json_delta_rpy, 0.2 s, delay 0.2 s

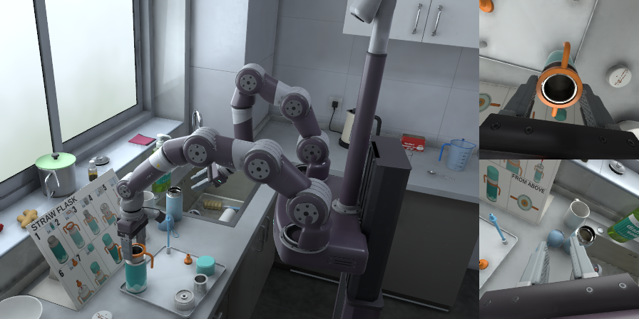R 464 -203 230, 78 -3 -62, 29 -87 41, 34. L 567 132 156, -1 -1 -100, 16 99 -1, 65. Base. Camera 104 1162 995, 13 -90 -42, -98 -18 6

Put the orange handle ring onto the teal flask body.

{"left": {"position": {"x": 0.4, "y": 0.6, "z": -5.0}, "grip": 0.58}}
